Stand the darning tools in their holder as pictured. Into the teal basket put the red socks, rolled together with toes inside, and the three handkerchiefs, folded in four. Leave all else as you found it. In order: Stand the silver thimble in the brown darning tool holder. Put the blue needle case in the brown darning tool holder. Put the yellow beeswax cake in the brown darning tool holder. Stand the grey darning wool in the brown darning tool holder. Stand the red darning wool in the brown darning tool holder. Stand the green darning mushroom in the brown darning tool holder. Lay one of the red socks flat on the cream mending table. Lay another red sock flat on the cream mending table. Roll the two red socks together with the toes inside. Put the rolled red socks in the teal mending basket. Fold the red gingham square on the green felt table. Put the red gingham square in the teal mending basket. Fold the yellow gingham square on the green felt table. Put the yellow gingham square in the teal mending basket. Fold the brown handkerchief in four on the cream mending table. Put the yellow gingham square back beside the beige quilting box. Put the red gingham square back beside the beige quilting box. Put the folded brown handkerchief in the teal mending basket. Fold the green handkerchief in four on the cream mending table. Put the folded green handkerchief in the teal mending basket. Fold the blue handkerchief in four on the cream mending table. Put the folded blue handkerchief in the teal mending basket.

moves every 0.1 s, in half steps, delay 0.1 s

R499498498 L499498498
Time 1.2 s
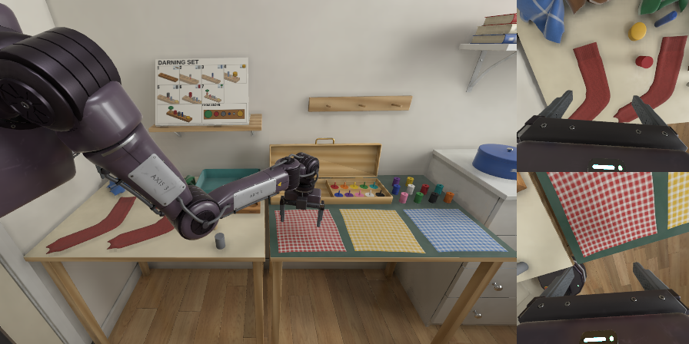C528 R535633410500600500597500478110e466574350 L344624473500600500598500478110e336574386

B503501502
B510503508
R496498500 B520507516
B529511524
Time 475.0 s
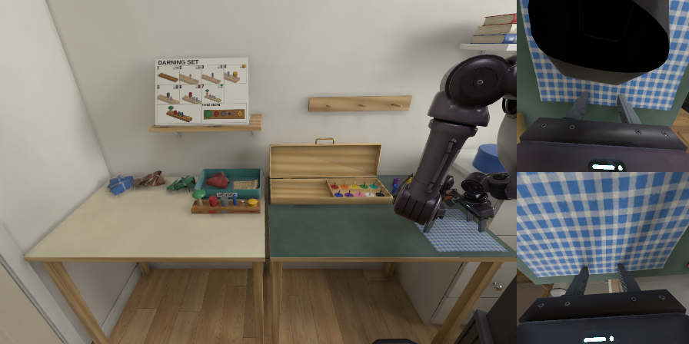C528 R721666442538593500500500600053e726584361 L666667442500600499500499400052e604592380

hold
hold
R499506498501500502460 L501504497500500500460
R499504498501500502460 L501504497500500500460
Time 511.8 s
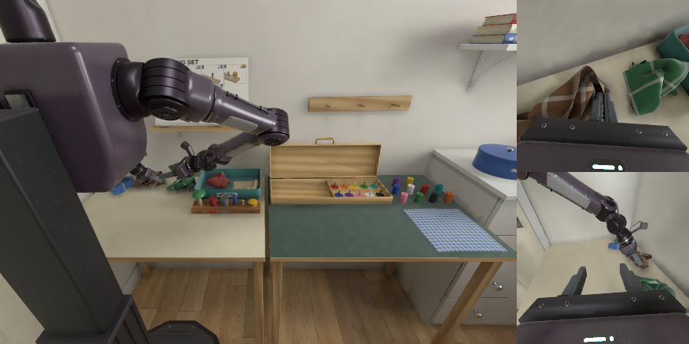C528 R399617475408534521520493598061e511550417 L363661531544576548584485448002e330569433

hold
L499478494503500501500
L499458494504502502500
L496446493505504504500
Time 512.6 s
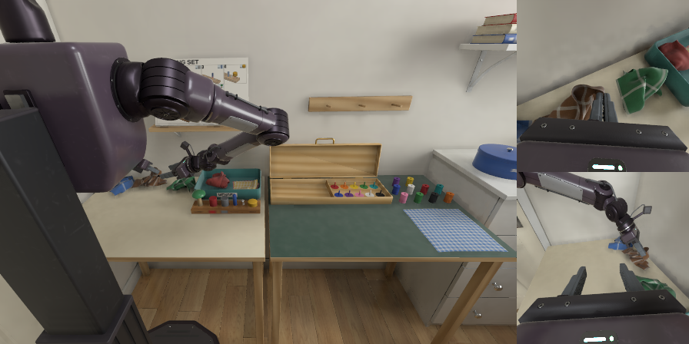C528 R399617475408534521520493598061e511550417 L362645530542575551582493443002e319574423

L499424494510506508500
L498426492509508507500
L498426492509508507500
L497432490510506508500
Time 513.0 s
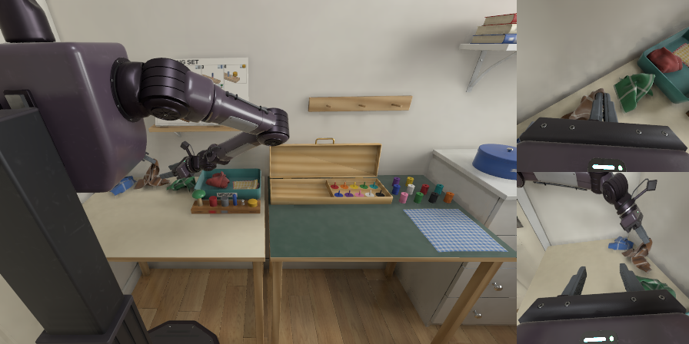C528 R399617475408534521520493598061e511551417 L362629529540574554579502439002e312574419

L497438490510506508500
L498446492510508508500
L499456494508508509500
L498474497
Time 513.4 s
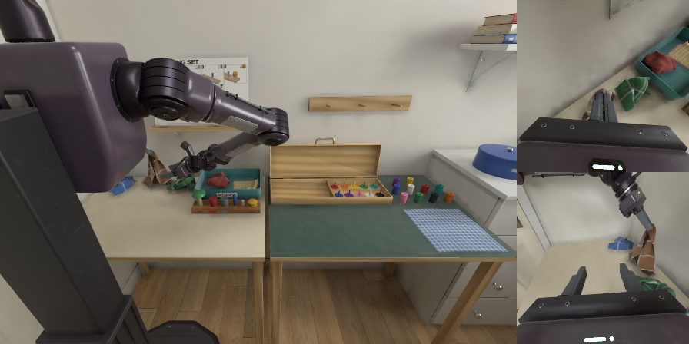C528 R399617475408534521520493598061e511551417 L361616528538572557575511435002e307572417

hold
hold
hold
hold
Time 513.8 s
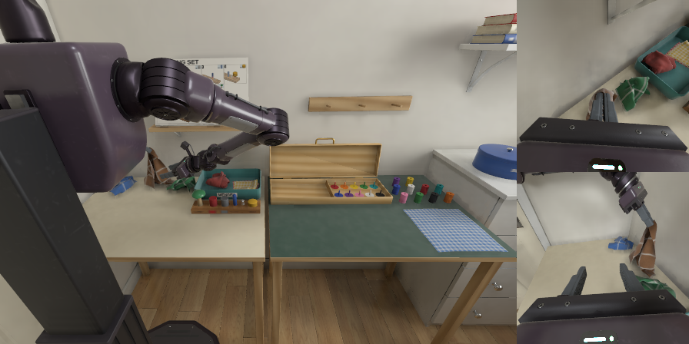C528 R399617475408534521520493598061e511551417 L361615528538573557574513434002e306571417

L501500497
L500500500
L500500500
hold
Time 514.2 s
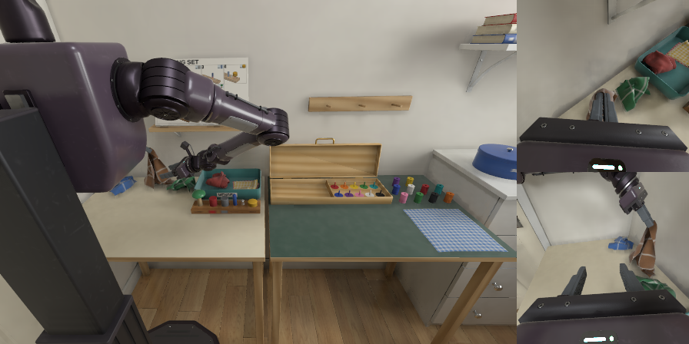C528 R399617475408534521520493598061e511551417 L361615528538573557575513435002e306571417

hold
hold
B498496505
B491486516
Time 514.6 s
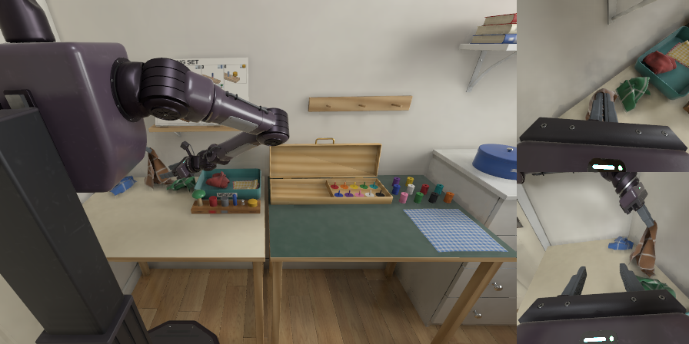C528 R399617475408534521520493598061e511551417 L361615528538573557575513435002e306571417

R502498496 B483472531
L508494490503500501500 B477461543
B474454550
B473452551
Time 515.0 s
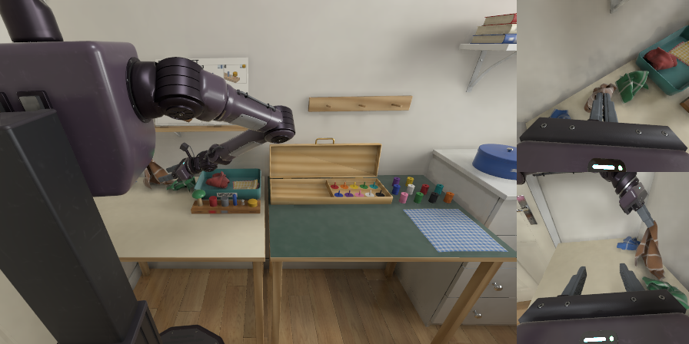C528 R400617467407534512510493599061e517550420 L357615515532572561581513443002e312572402

B475456547
B479465539
B487477526
B495491511
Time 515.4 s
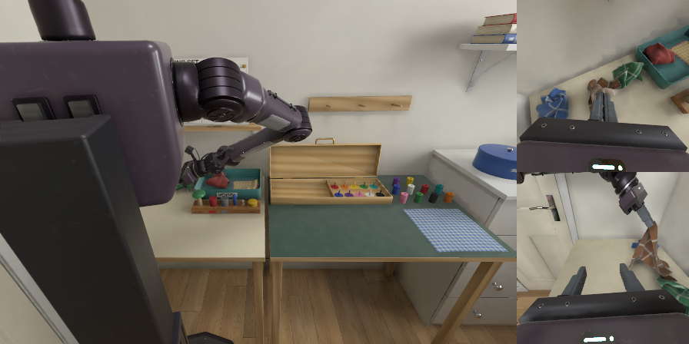C528 R406617456406534499497493600061e526551426 L357615499523572565588514454002e327572380

hold
hold
hold
L506494494
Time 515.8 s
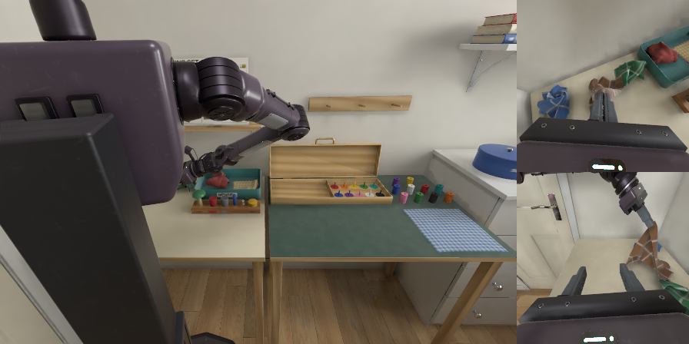C528 R403617457406534498496493600061e527551427 L354616499523572565588513455002e329572377

hold
hold
hold
hold
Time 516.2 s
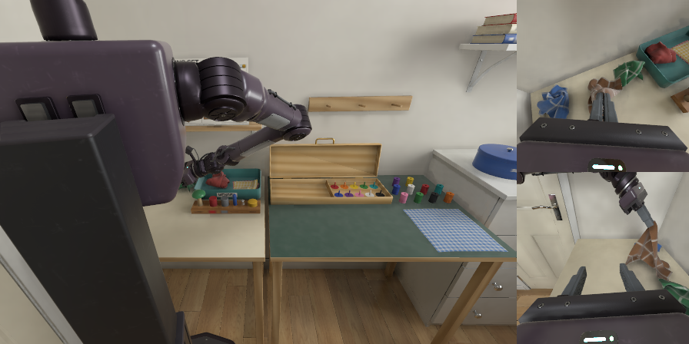C528 R405617456406534499496493600061e527550427 L355615498523572565588513455002e329572377

hold
hold
hold
hold
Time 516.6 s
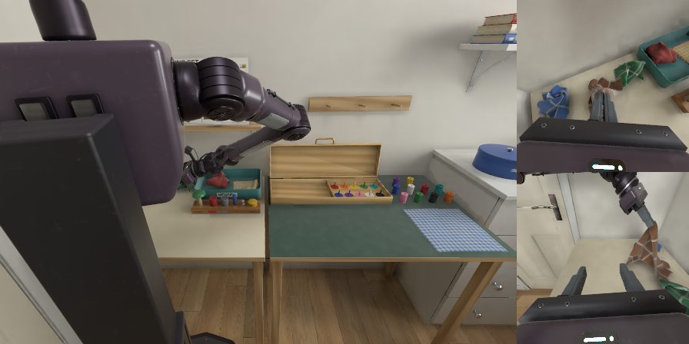C528 R404617456406534498496493600061e527551427 L355615498523572565588513455002e329572377

hold
L500486496504508507500
L500474493508516514500
L499466491510518517500
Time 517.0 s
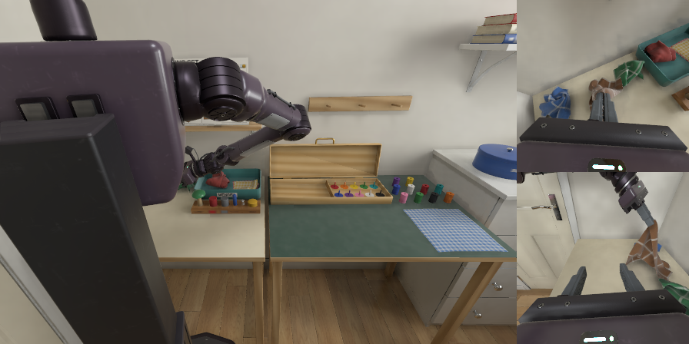C528 R404617456406534498496493600061e527550427 L355613498523572566586517451002e328571377

L501460490512518516500
L501454490512518516500
L500452488510518517500
L500450488510516517500
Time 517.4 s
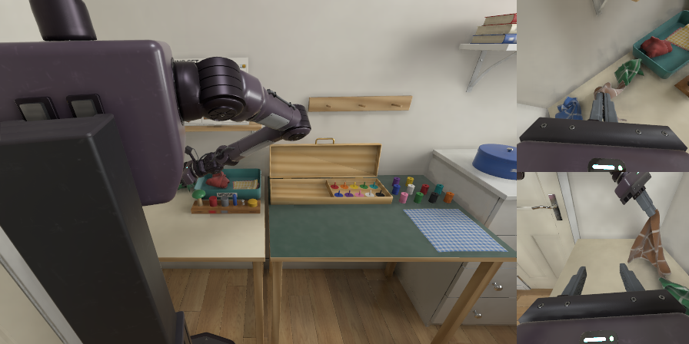C528 R404617456406534498496493600061e527550427 L355605496523569569575532442002e324569375

L502448487510516517500
L502446487511518519500
L502444487513518518500
L502446487510516517500
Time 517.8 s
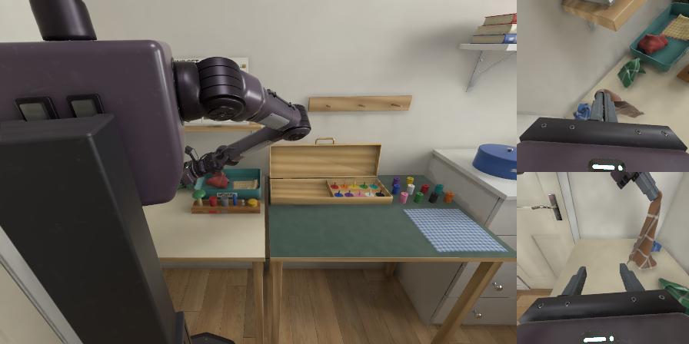C528 R404617456406534498496493600061e527551427 L355593494523567571562547437002e320565373

L500446488510516517500
L500448488511516519500
L500452488511516519500
L503454489511516519500
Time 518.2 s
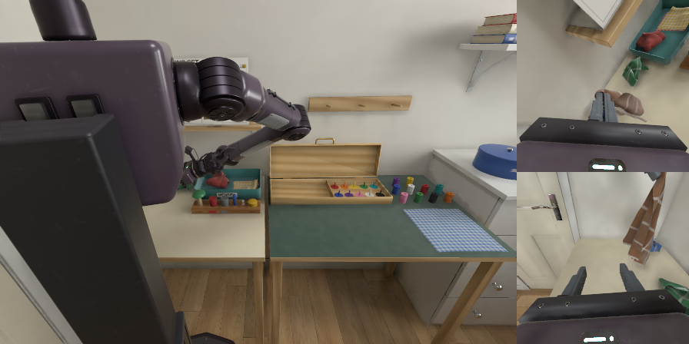C528 R404617456406534498496493600061e527551427 L355582492522564574547559434002e316561372

L503458489511516519500
L501464490510516517500
L500470493510516517500
L500482496
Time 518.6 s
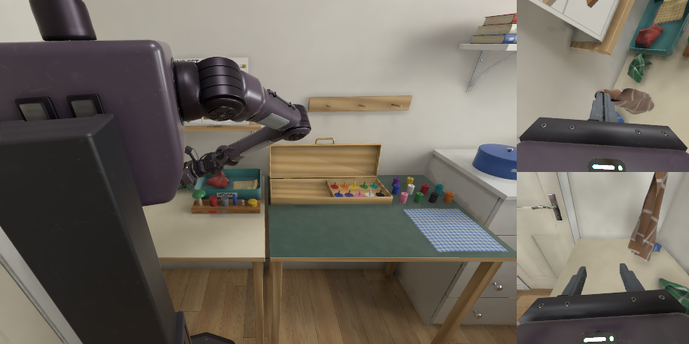C528 R404617456406534498496493600061e527551427 L355574490523561576530570435002e313557371

L501494497502502503500
hold
hold
hold
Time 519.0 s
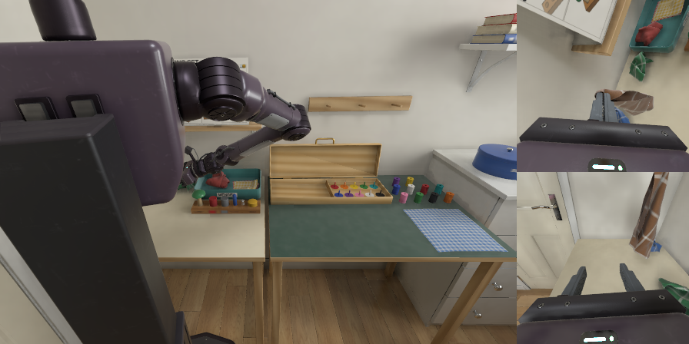C528 R404617456406534498496493600061e527551427 L355572490523560576526572435002e312556371

hold
hold
hold
hold
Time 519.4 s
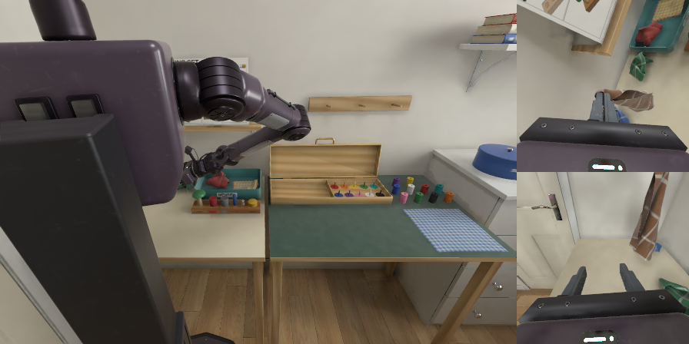C528 R404617456406534498496493600061e527551427 L355572490523560576526572435002e312556371

hold
hold
hold
hold
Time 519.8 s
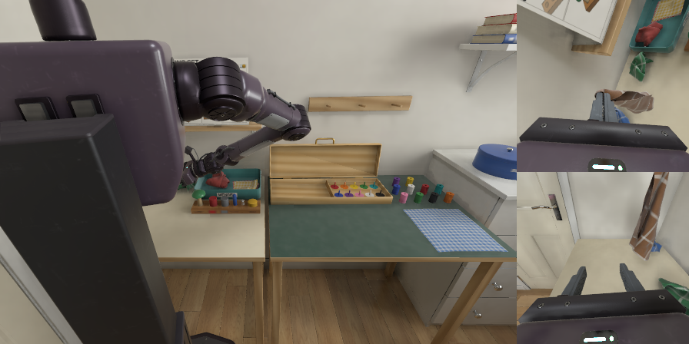C528 R404617456406534498496493600061e527551427 L355573490523560576526572435002e312556371

hold
hold
hold
hold
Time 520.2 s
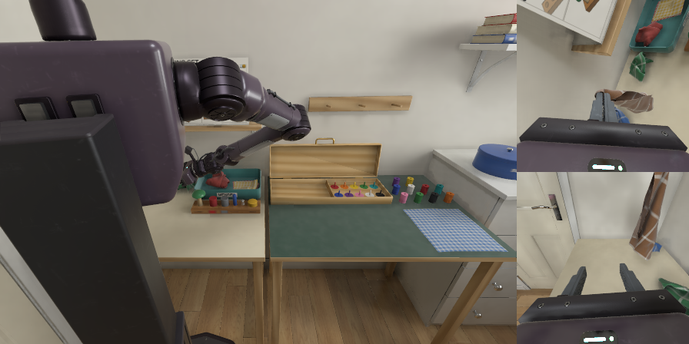C528 R404617456406534498496493600061e527551427 L355573490523560576526572435002e312556371

hold
hold
hold
hold
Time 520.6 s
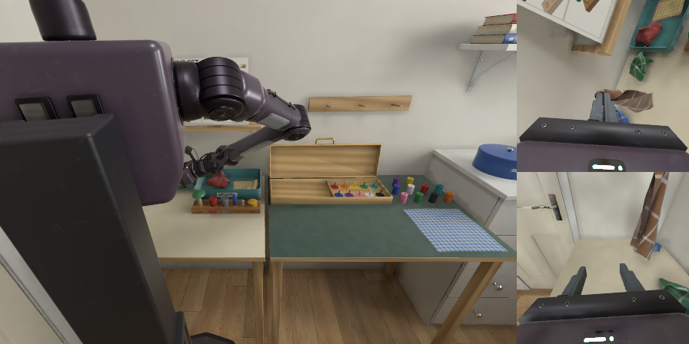C528 R404617456406534498496493600061e527551427 L355573490523560576526572435002e312556371

hold
hold
hold
hold
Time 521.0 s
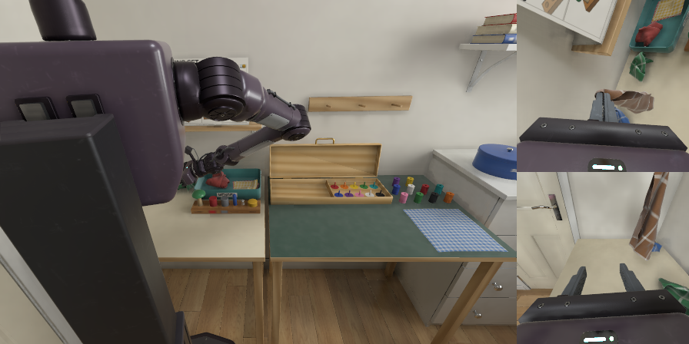C528 R404617456406534498496493600061e527551427 L355573490523560576526572435002e312556371

hold
hold
hold
hold
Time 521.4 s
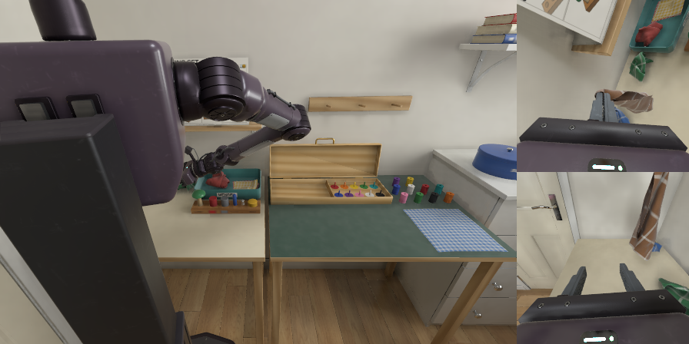C528 R404617456406534498496493600061e527551427 L355573490523560576526572435002e312556371

hold
hold
hold
hold
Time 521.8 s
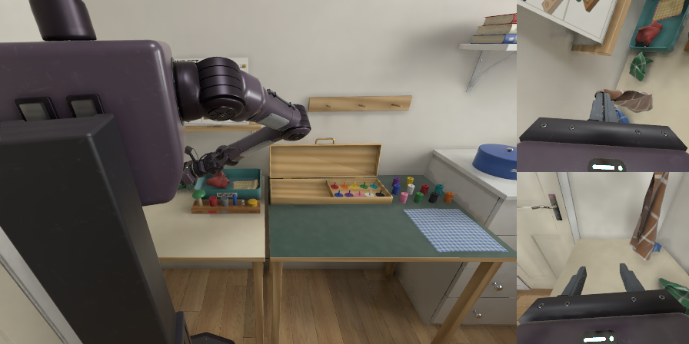C528 R404617456406534498496493600061e527551427 L355573490523560576526572435002e312556371

hold
hold
hold
hold
hold
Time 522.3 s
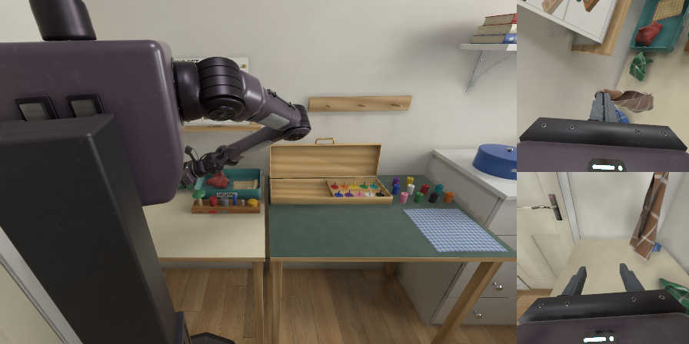C528 R404617456406534498496493600061e527551427 L355573490523560576526572435002e312556371

hold
hold
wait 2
R497500499500500500503 L503496494500502500500
R493502500499500503494 L505496488500504500500
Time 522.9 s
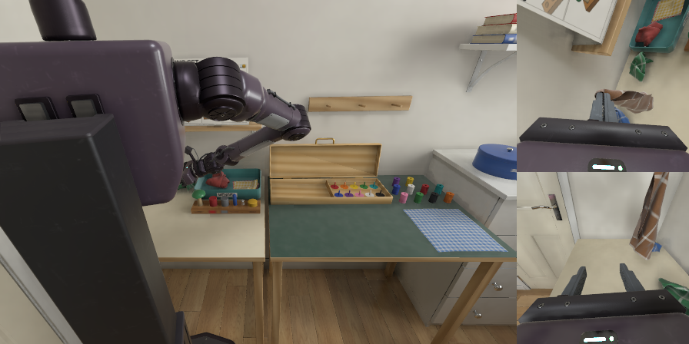C528 R404617456406534498496493600061e527551427 L355573490523560576526572435002e312556371

R487504501499502503500 L506496483501508502500
R479506501498504504489 L507494477501510502500
R472508503498504504500 L509492472500512500500
R469510507499502505489 L509490469500514500500
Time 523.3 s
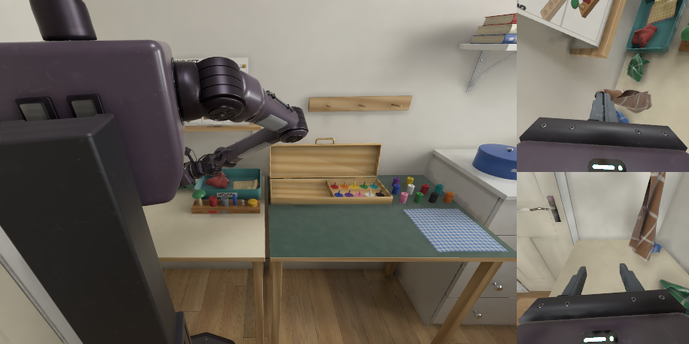C528 R401618457405532499497494600054e525553427 L357572487526560575522572434002e311555369

R465510507497504506500 L513490467500516500500
R465512507497504506494 L514492464500518500500
R465512507497504506500 L514490461500518500500
R463512508497504506494 L513488462500516500500
